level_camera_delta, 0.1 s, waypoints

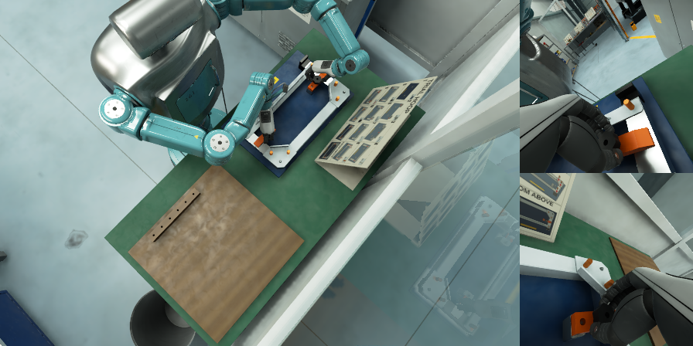R 33 1125 426, 0 100 0, 9 0 -100, 25, tips 15 27 124, 21 67 125, 4 69 125. L 240 1124 659, 0 100 0, 93 0 -37, 25, tips 16 -28 124, 22 -67 124, 3 -70 125. Base. Camera 1201, 0 97 23, 100 0 0

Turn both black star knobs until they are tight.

R500500500500507500486t501508498i500495499m500496499 L499500499500508500485t500493498i500504499m500503499 B500500500
